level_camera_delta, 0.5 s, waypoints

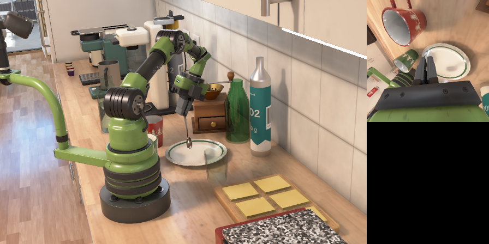R -40 531 1443, -39 90 -18, 82 43 38, 3. Camera 653, -2 37 93, 100 7 0

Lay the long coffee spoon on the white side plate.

R494556494479464473497
